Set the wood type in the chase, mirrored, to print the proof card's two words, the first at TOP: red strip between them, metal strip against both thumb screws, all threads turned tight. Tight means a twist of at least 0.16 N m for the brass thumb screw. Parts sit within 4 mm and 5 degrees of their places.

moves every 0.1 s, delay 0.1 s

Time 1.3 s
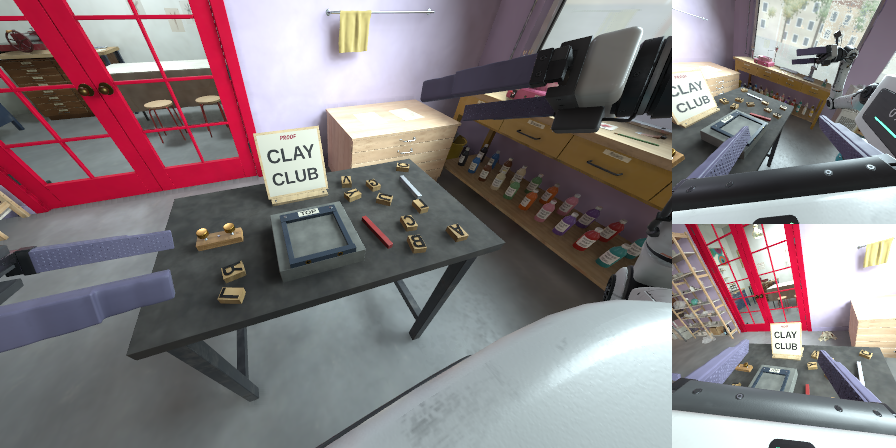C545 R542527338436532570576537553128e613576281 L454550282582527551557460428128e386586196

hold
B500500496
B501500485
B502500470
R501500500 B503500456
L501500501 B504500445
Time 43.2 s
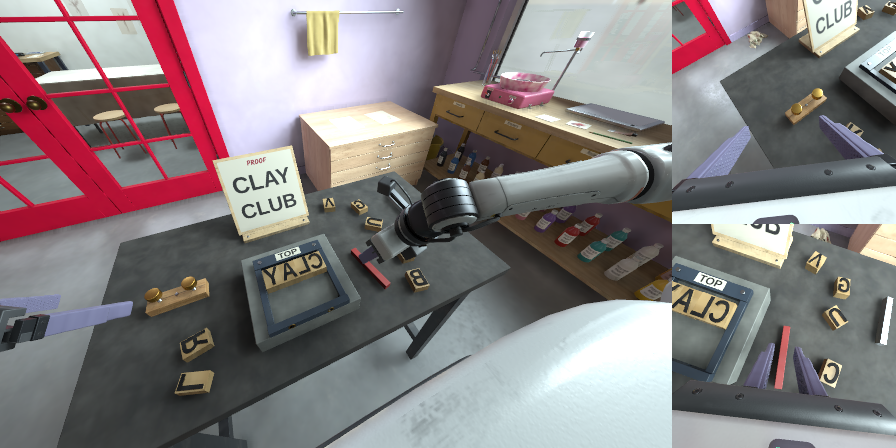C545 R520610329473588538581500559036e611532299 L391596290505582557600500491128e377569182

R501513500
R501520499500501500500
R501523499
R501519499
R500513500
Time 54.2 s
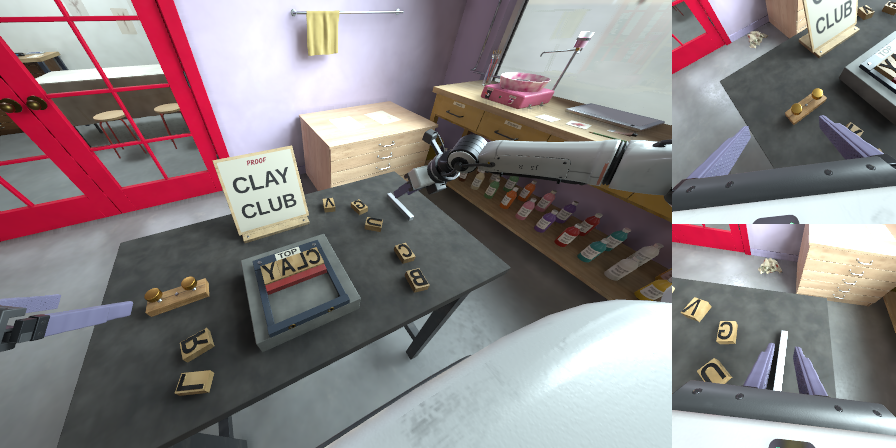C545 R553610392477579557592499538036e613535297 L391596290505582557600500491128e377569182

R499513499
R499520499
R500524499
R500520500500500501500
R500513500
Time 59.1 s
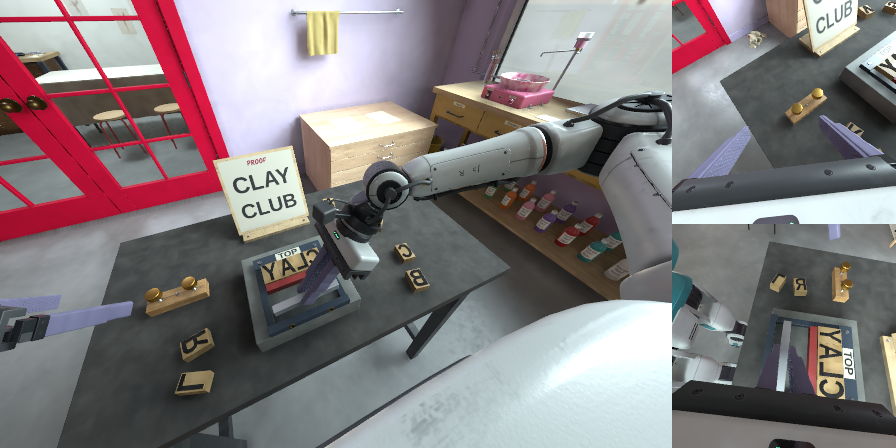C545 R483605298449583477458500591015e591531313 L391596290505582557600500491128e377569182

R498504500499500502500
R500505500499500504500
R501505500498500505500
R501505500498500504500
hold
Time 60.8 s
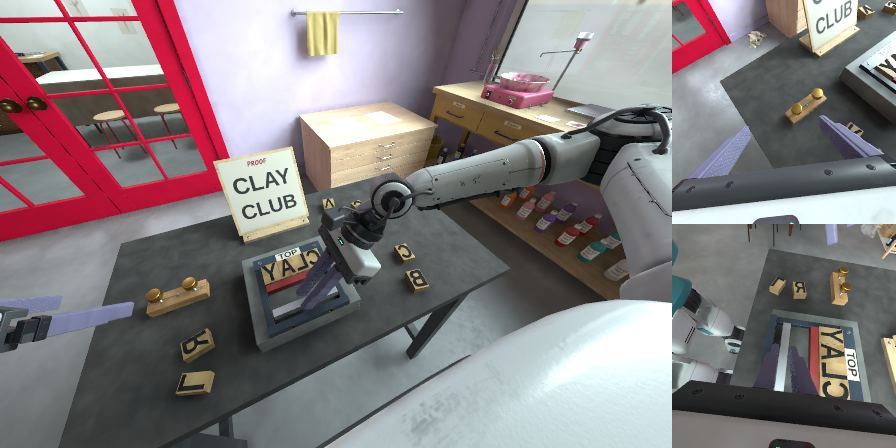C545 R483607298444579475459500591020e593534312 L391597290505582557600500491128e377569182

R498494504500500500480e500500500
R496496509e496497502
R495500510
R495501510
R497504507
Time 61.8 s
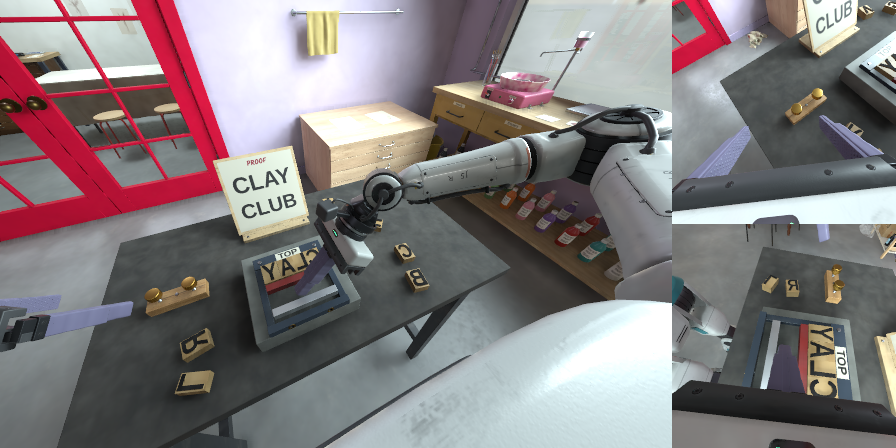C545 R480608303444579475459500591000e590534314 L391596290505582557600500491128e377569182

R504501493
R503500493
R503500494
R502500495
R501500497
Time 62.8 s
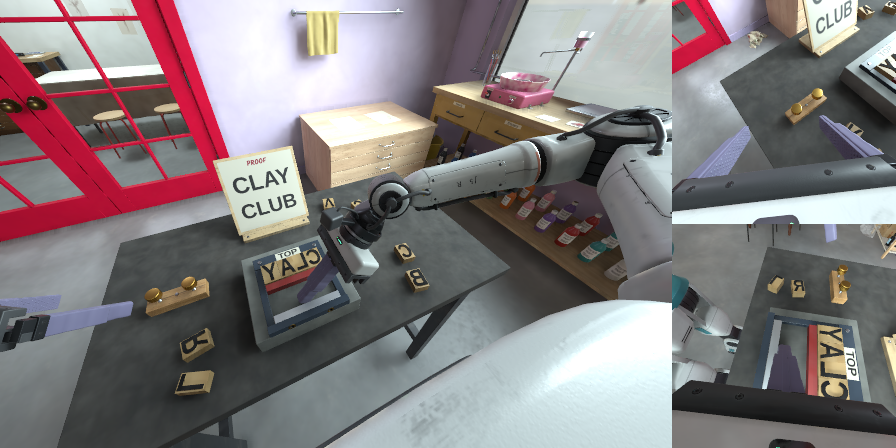C545 R482608299444579475459499591000e592534313 L391596290505582557600500491128e377569182

hold
hold
R500494500 L506502498500501502460
R502487501 L513503495499505504460
R510480506500500498500 L517505492497514509460
R521477514501500496540 L519505490495523515460
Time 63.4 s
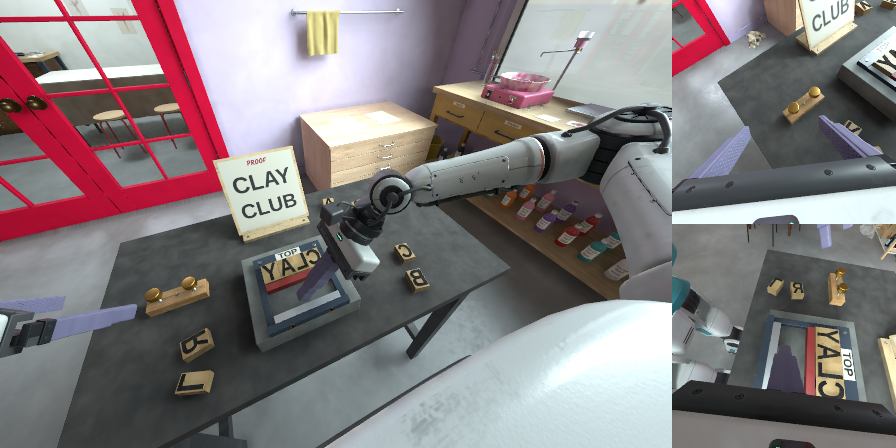C545 R482606299444579475459499591000e593533312 L393597289505582557599502490127e377569182

R536487524503501491540 L519506490494530519469
R549499531505502485540e516490488 L518506490494534520500
R555508534506503482540e514490489 L517506490493535519500
R556511535507504481540e511494491 L517506491493535518500
R557513536507504481537e508497493 L517505491493536517500
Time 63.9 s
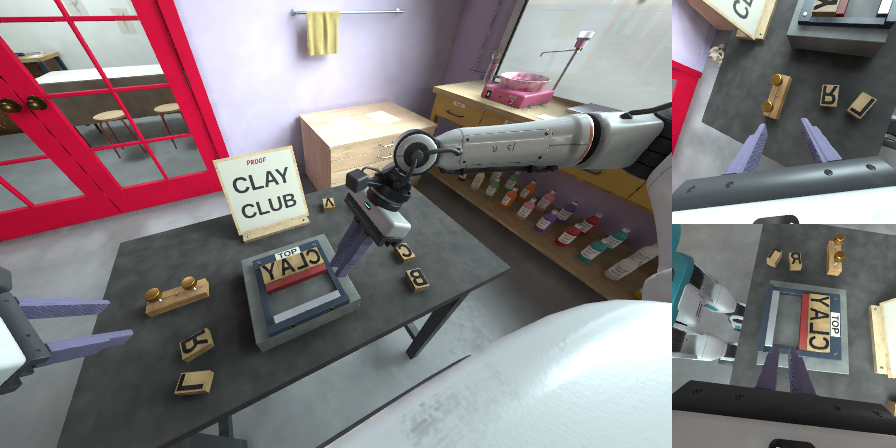C545 R503600313460590482461501592027e602528306 L403600283504589545572529437063e376567188

R557513537507504481500e507497494 L517505491493537516500
R557513536507504481500e504497496 L517505491493538515500
R556513535507503482500 L517506490493538514500
R550512532506503486500 L518506490493538513500
R541511526505502490500 L517505490493538512500
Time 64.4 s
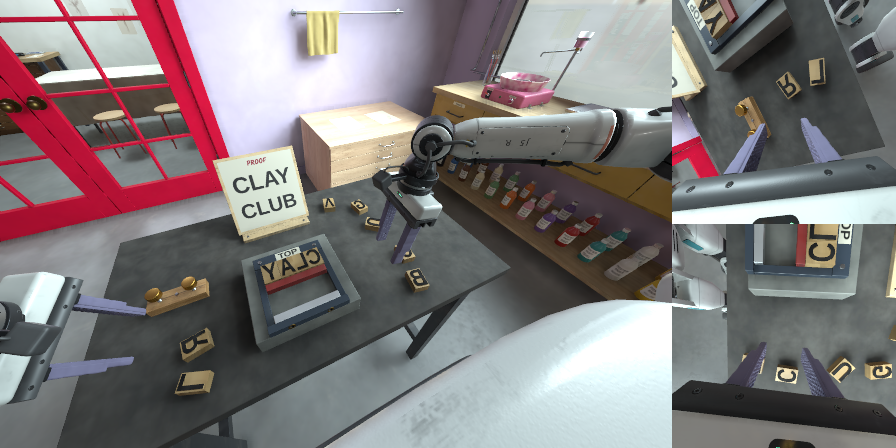C545 R531606330488599494468501595064e606528302 L412603279503595532511532406063e375567198

R527510517 L517505491492538510500e500493520
R514508509501500498500 L517505491492539509500e499489520
R505505504 L517505490492539508500e498485519
R501502501 L517505490492539506500e498484518
L517505491492539505500e500486519
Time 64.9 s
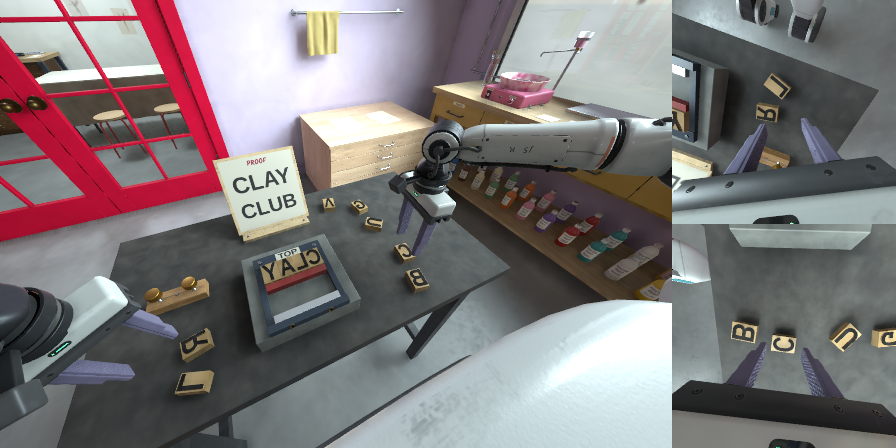C545 R546611340499600500470500595064e609530301 L422606273501599515433512426063e375563208

L518505490492539504500e502488520
L521506489493536503500e503490520
L522507489494531501500e504492518
L518508492496519500500e503494513
L511508495e503498507
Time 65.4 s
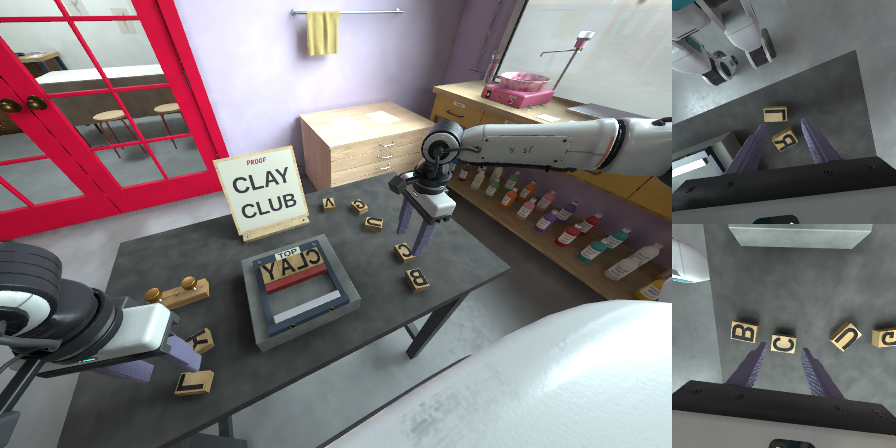C545 R546612340500600500470500595064e609530301 L433609267500600501401500485063e376557219

L505505497e501499502
L502502499
L500500500500500500500
L500500500
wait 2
R500505499
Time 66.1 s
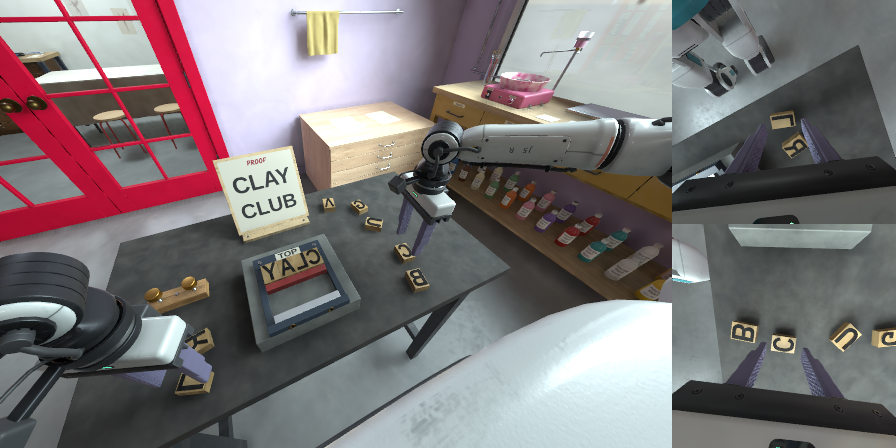C545 R546612340500600500470500595064e609530301 L436611266500600500400500491063e377556221

R499510499
R499515499500499499500
R499517499
R499514499
R500509500
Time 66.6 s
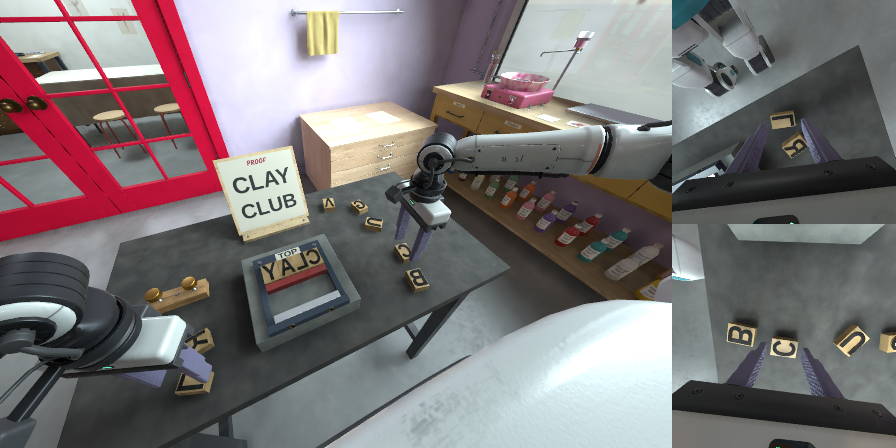C545 R546617339501600500469500595064e608531302 L436612266500600500400500491063e377556221

R500505501
hold
R500500500
R500499499500500500478
hold
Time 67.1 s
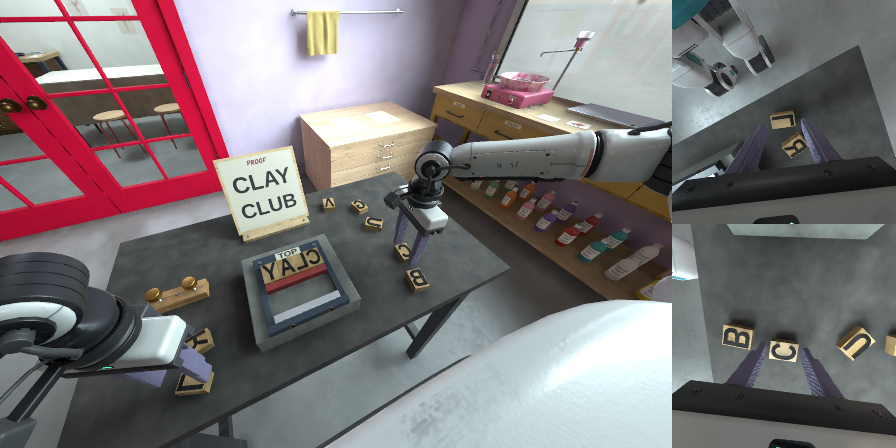C545 R546620340501600500469500595064e607531302 L436612266500600500400500491063e377556221

R500500500
hold
hold
hold
hold
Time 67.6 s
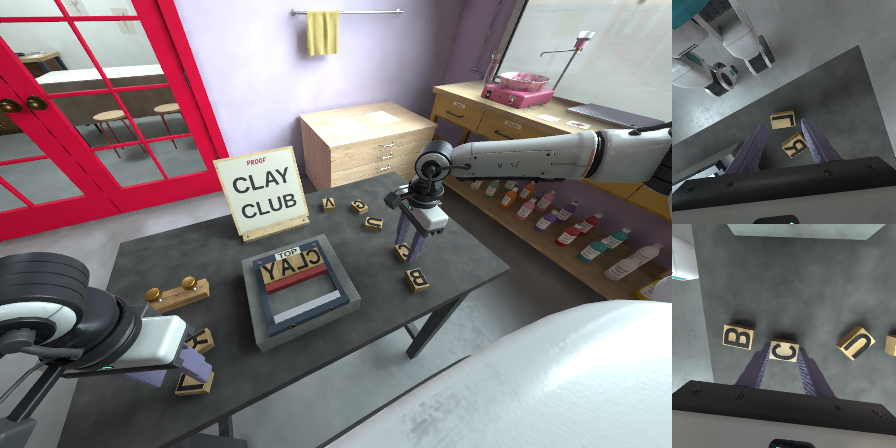C545 R546620340501600500469500595049e607531302 L436612266500600500400500491063e377556221

hold
R500495500500500500490
R499488499
R490481495
R480477489500499500500e493490505
R467476482500498500500e484485511
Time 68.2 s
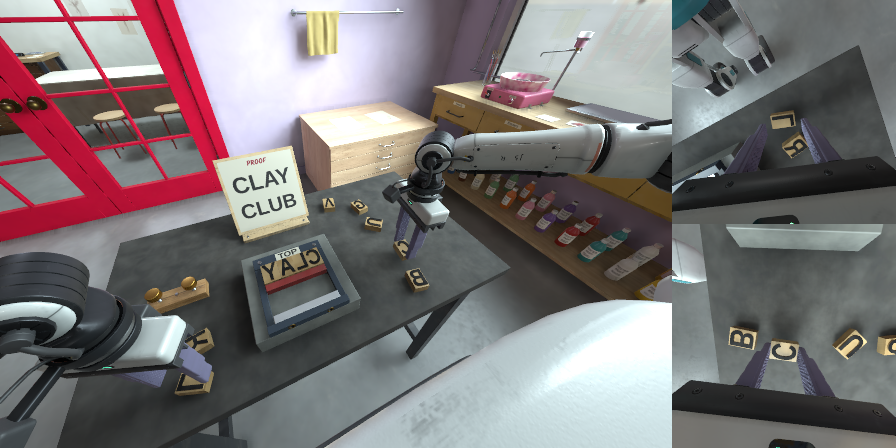C545 R543614338500600500469500595049e607530302 L436611266500600500400500491063e377556221

R458478476500497500500e478485515
R454481473500497500500e470485518
R453481473499497500500e467483518
R453482472499496500500e463483517
R452483473500496501500e460484515
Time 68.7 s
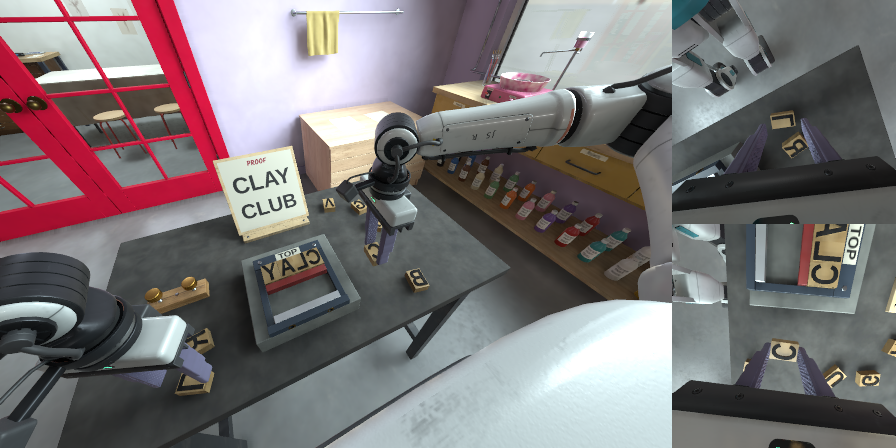C545 R520603325501600500464500593049e594522310 L436612266500600500400500491063e377556221

R452483473500496501500e458486513
R454485473499497501500e456486510
R460492476499498500500
R468499482
R482506490500499501500
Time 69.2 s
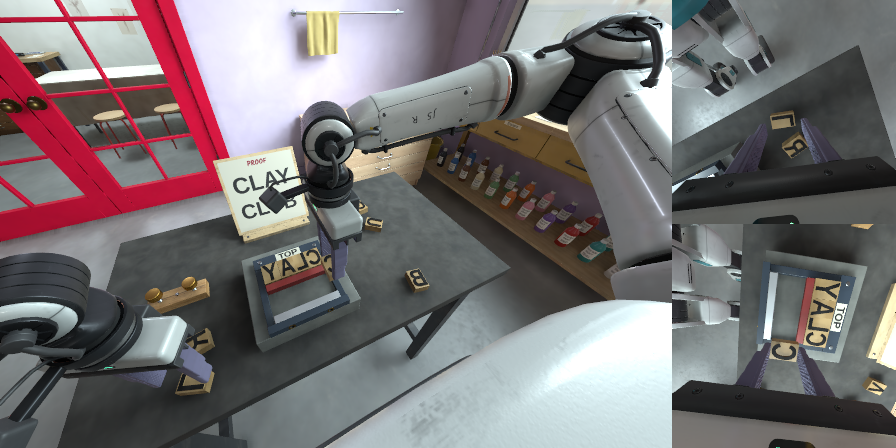C545 R496596310502600500459500591049e570514317 L436612266500600500400500491063e377556221

R494510497
hold
R501503501
hold
R500500500
hold
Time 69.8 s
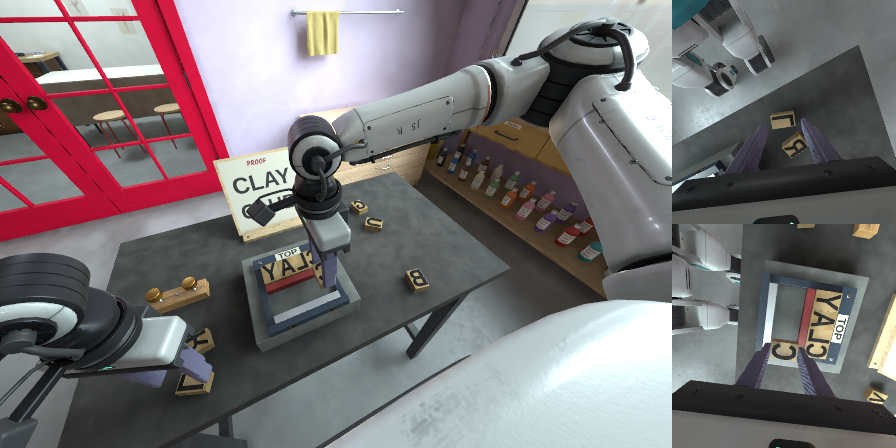C545 R493599309500600500458500591049e565515318 L436612266500600500400500491063e377556221

hold
R500505500
R499511499 L500501500
R499514499 L500505500
R500514500 L501510500
R501512500 L501514500
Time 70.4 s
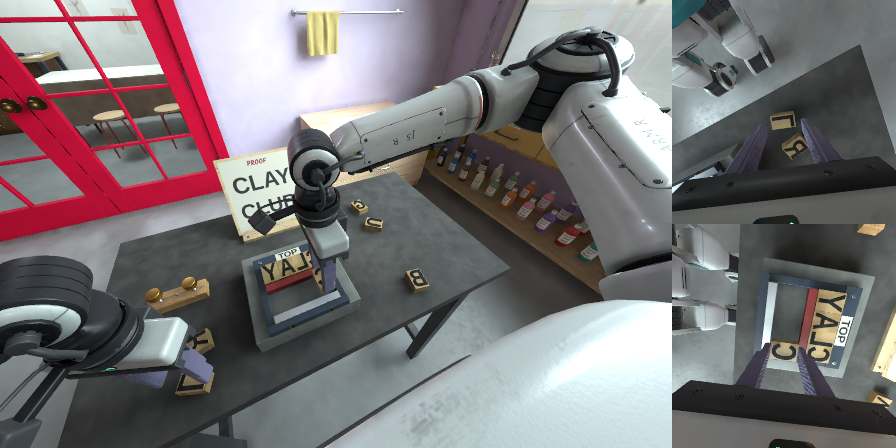C545 R493604309501600500458500591049e564517319 L436613266500600500400500491063e377556221

R501510500 L501517499
R501506501 L501515499
R502503501 L500510500
R502501501
L500501500
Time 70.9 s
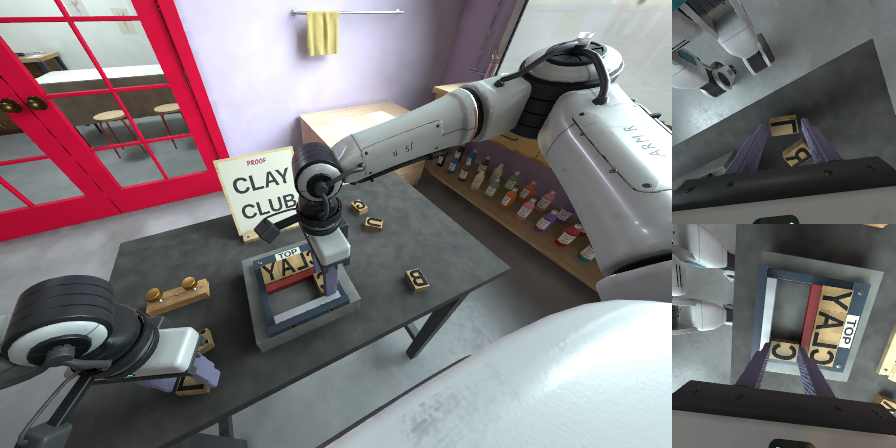C545 R493607309500600500458500591049e564519319 L436620266500600500400500491063e378560220

hold
R501500500500500499510 L500500500500500499479
R501500500500500499505
hold
hold
R500500500
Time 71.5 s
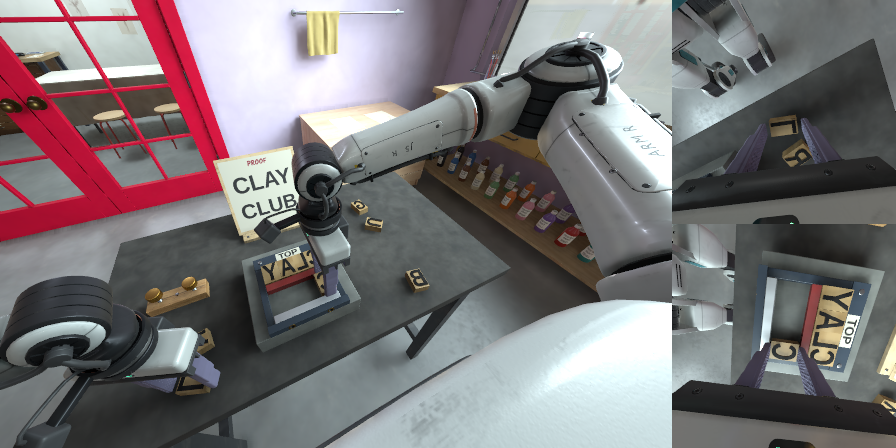C545 R493608309501600500458500591054e564519319 L436620266501600500400501491063e377560219

hold
hold
hold
R500493501 L500495500500500500490
R502487504500502500510 L501487501500499500500
R509486516500510500500 L503476503500496501500
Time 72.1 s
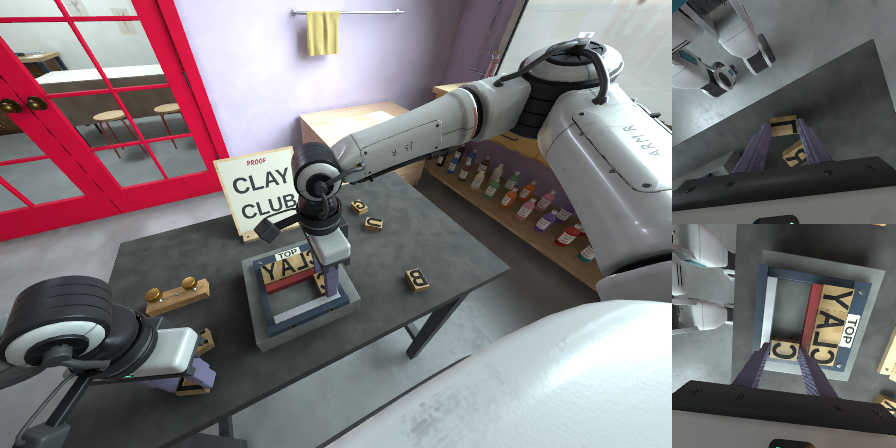C545 R494606309501600500458500591054e564519319 L436620266501600500400501491049e377559219

R517489529500520500500e521494495 L507467506500491500500
R521494534500530501500 L516466513500479500500e506477527
R520498533501537500500 L524471518499468500500e511469536
R520501533501541500500 L528477522499464500500e517473538
R520502533501541500500 L530483525500462499500
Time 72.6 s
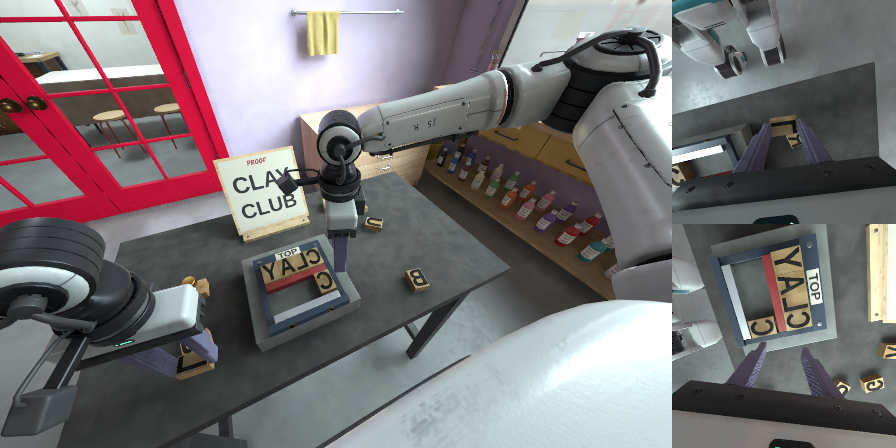C545 R502601323501600500500500600064e574517317 L443604271500600500408500461049e380549231

R519503532500541500500 L532488526501462499500e525487534
R519504532500541500500 L532491526501462500500e525482531
R520503533501541500500 L532493526501462500500e527483529
R520503533501540500500 L532494526501462499500
R519503532501540500500 L533495527501462499500
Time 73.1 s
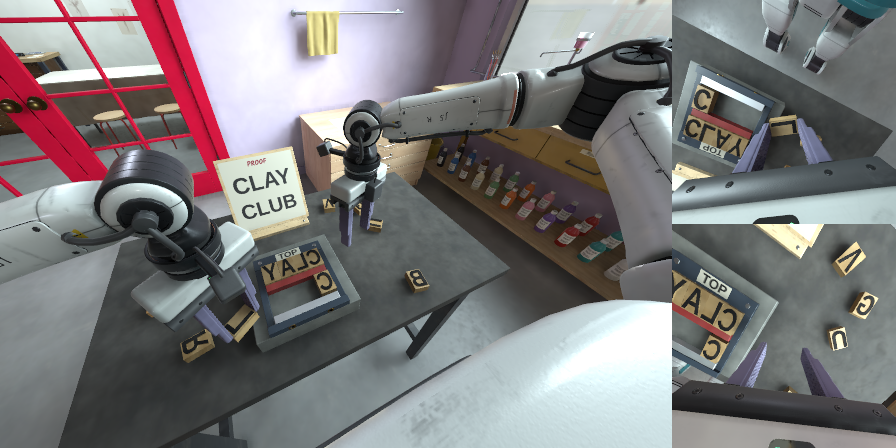C545 R512603341500600500571500570064e581519315 L460597285499600500456499410049e395540250

R519504532501541500500 L533494527501462499500
R520505532500541500500e499501501 L533496527501463500500
R520505533500540500500 L532497527501464500500
R519508534501534500500 L531501525501472499500
R518512531501526500500 L527506522501481499500
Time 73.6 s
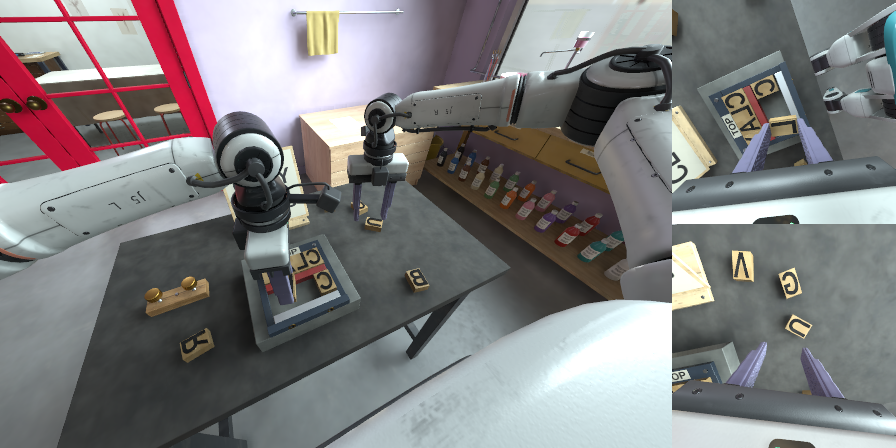C545 R523605359500600499600500500064e582520315 L478595299500600499525499403049e413537263

R512514520501514499500 L516510513500490500500
R504514507 L505511504
R500509500500500500500 L500507500
hold
hold
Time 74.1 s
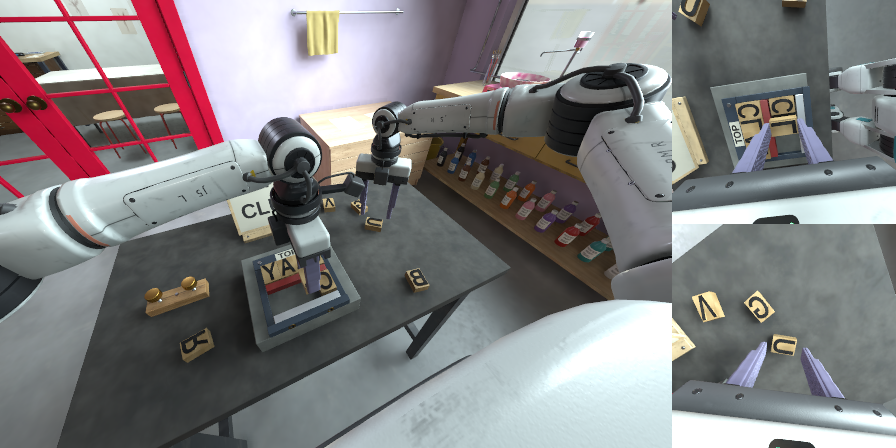C545 R529612368500600500597500475064e580524317 L486599306500600500542500409049e422538266

R500500500
hold
hold
L500506499501500500500
R500501500 L500512498
R499504500501501500500 L499515498
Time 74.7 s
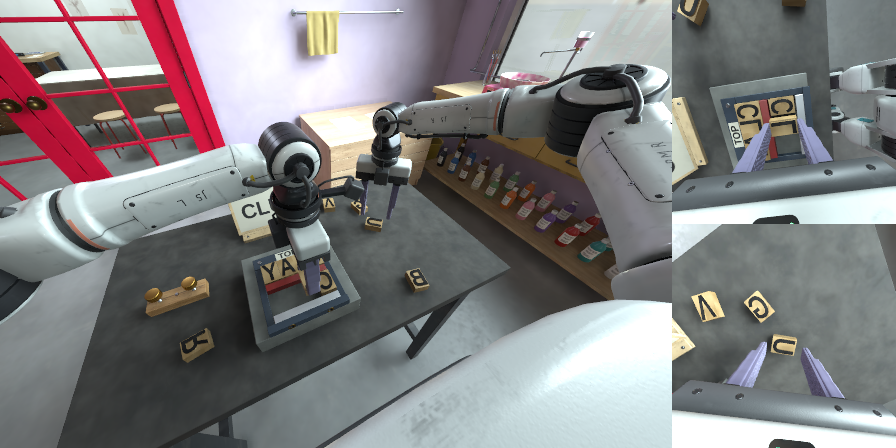C545 R529612368500600500597500476064e580524317 L486601305500600500542500409049e422539266

R499509499 L500515500
R500514499500501500500 L501512500
R500517499500502500500 L501509500
R500514499 L502506501
R499510500 L502503501
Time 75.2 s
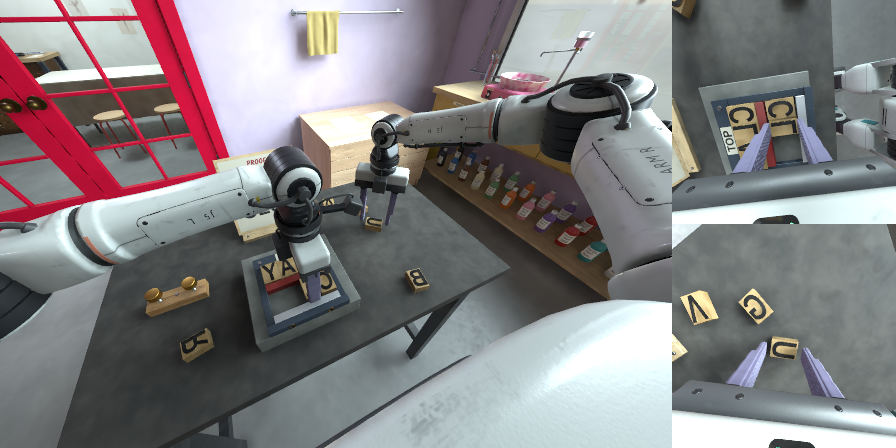C545 R528618367500600500596500473064e579526317 L486607305500600500542500409049e421542266

L501501501
hold
hold
R500500500500500500478 L500500500500500500510
L500501500500500500505
hold
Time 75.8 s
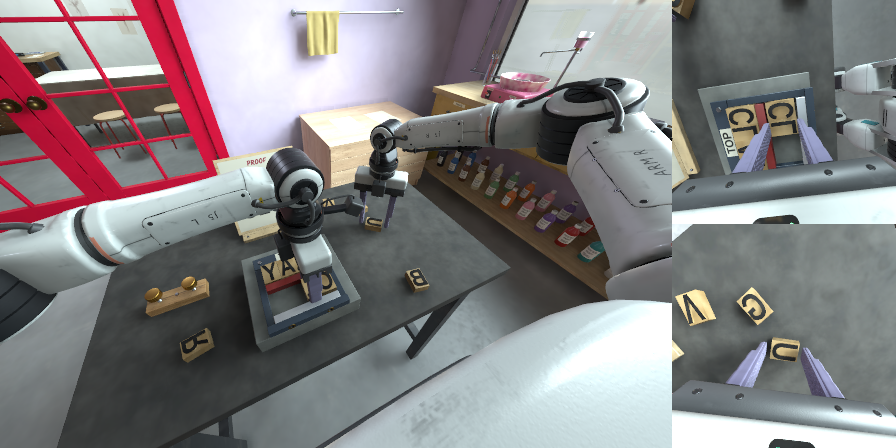C545 R528620367500600500596500473064e579528318 L486608305500600500542500409049e422543266

hold
hold
hold
hold
R500500500500500500490
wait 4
R500494500 L500494500
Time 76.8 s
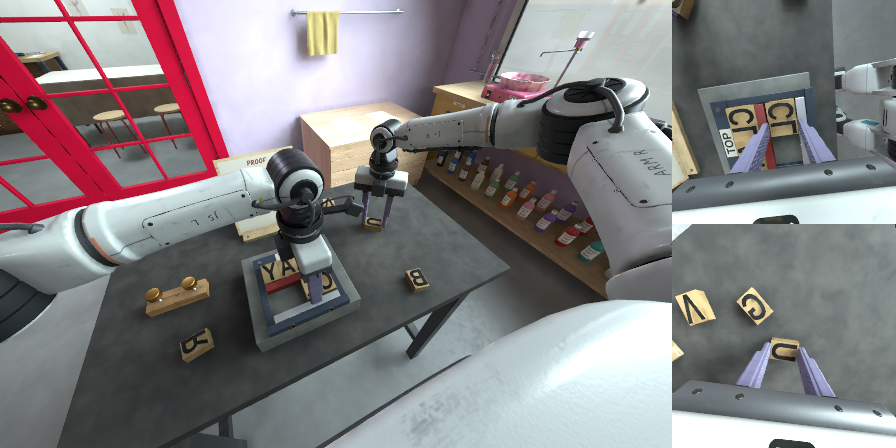C545 R528620367500600500596500473049e579528318 L486608305500600500542500409054e422543266

R499487498500499500500 L498488500
R492480489500496500500 L485484497501498500500
R484476479500491500500 L469484494503493501500
R477477470500479499500 L454487492506484502500
R473480464499467500500e497486498 L445491491509475502500
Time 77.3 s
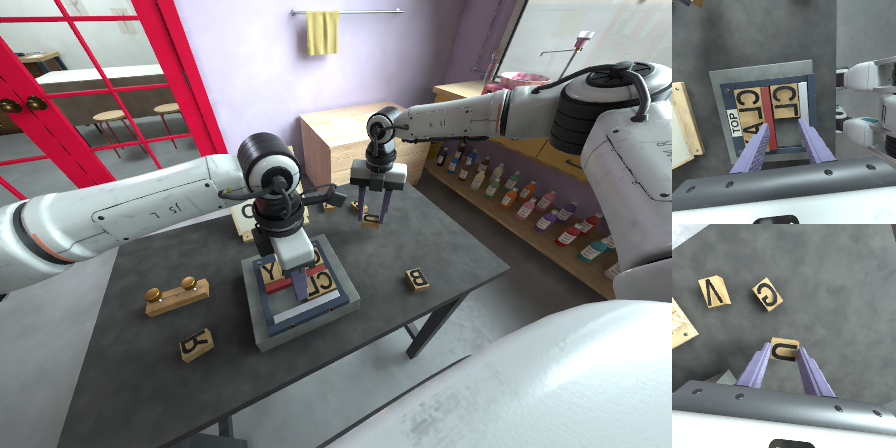C545 R523611361500600501599500484049e581524316 L477601304499600504549504413054e415540264

R471483463499462500500 L441494491512469502500
R472484463499461500500 L440495491513468501500
R473485464499461500500 L440496491513468499500
R473486465499461500500 L440496492514468498500
R473487464499461500500 L440496491514468497500
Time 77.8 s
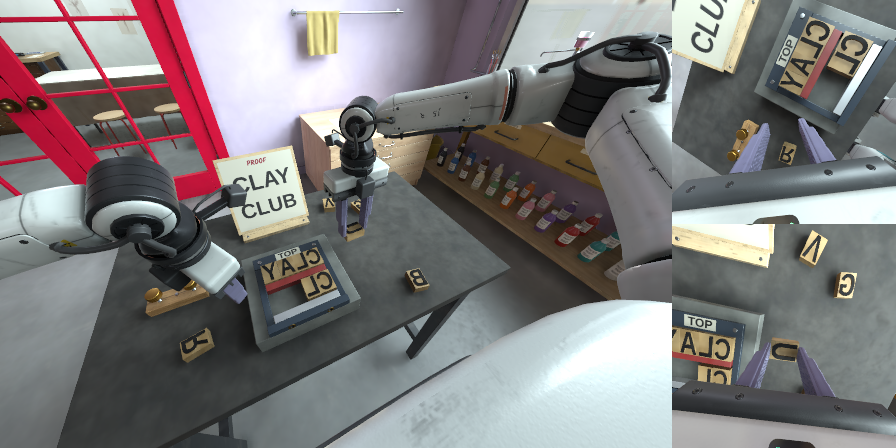C545 R508602341500600501585499553049e578518316 L444598299490597524588520457054e390538245

R473486464499461500500e484490501 L440496491515468496500
R473485464499461500500e482489501 L440497491516469494500
R472485464500461501500e480491501 L440496491517470493500
R472487464500461501500 L440496490517472492500
R473488464499461500500 L442496490516475492500
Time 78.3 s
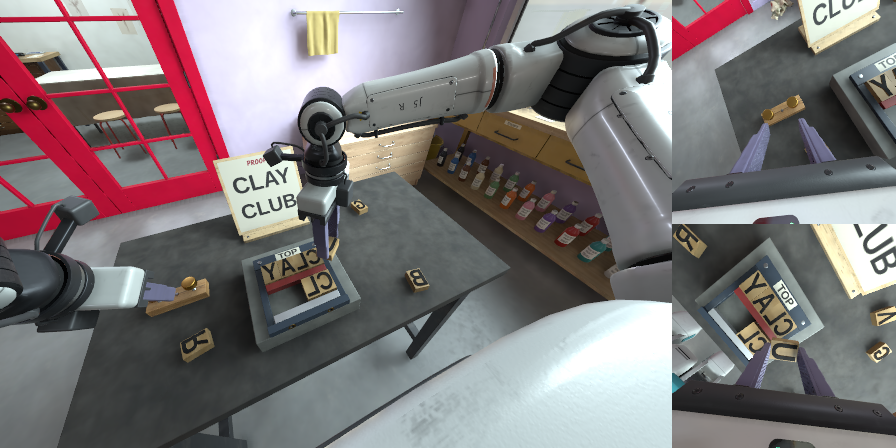C545 R493594321500600501525499597049e568513317 L412596294480588544597512519054e373541214

R472490463499461500500 L448497491512482494500
R472494464499463500500 L457499493507489497500
R477506470499472500500 L472502495
R484518479500482501500 L486505497500499500500
R492521490500491501500 L495504499
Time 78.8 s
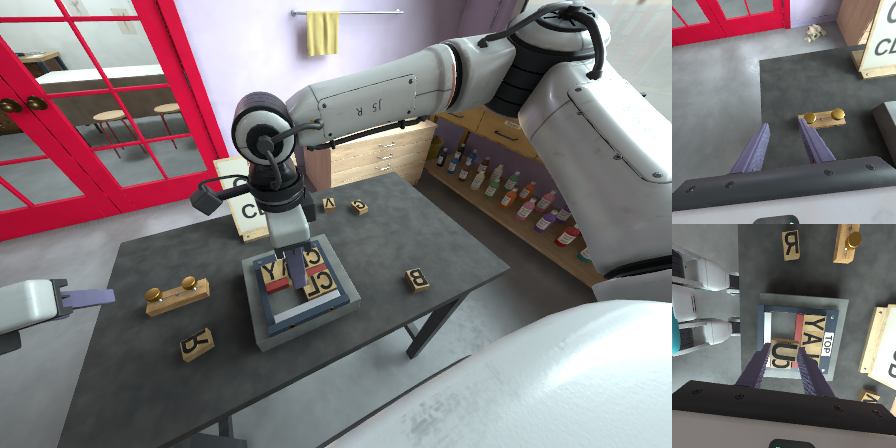C545 R480593303500600500463500593049e553512318 L389595290476582552591500542054e370542189

R498516497e495505501
R500509500e499500500 L500500500
hold
hold
hold
hold
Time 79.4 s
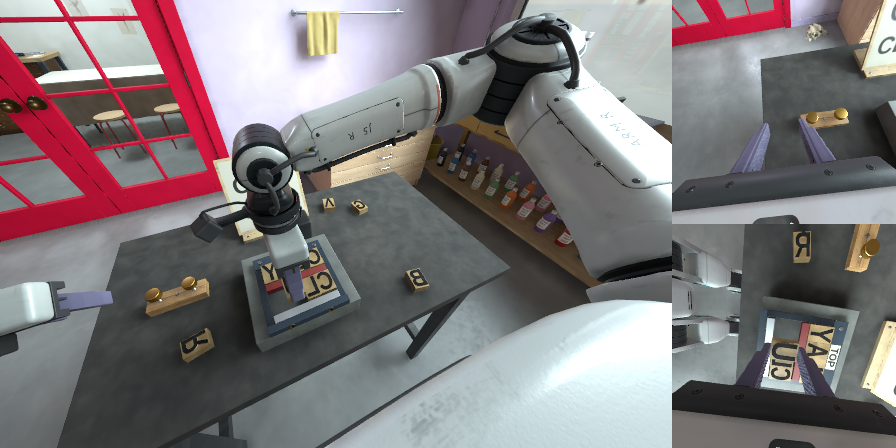C545 R478599301499600500458500591049e550514318 L388596289475582552591500542054e370542188

R499506501
R499512502
R499514501
R499513501
R500512500
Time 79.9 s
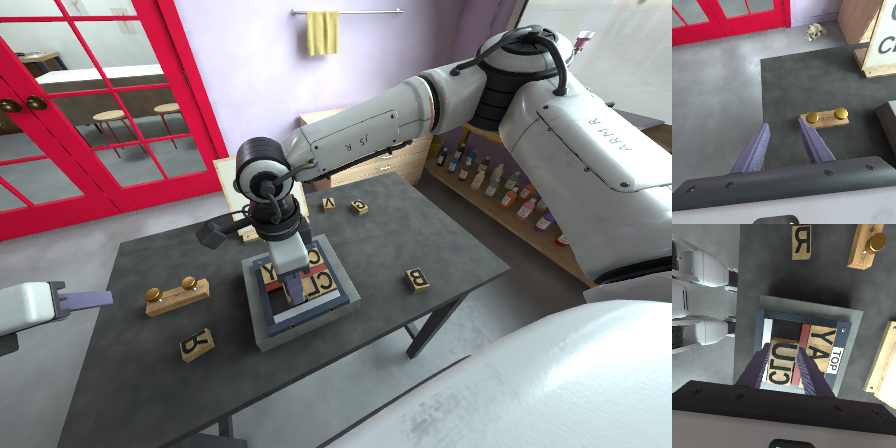C545 R478603302500600500458500591049e549517318 L388596289475582552591500542054e370542188

R501510500
R502506500
R502503501500500500510
R501501501500500500505
hold
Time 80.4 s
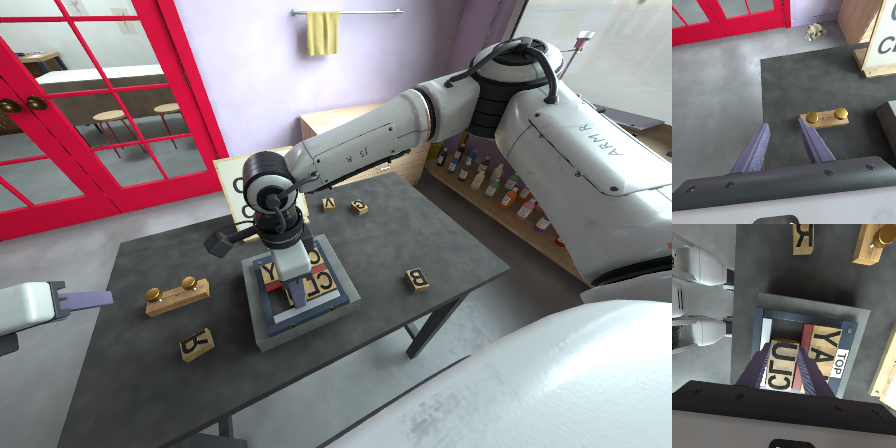C545 R479607302500600500459500591049e549519319 L388596289475582552591500542054e370542188

hold
hold
hold
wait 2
R501494500 L504501504500500499490
R504488501 L510502510498500499500
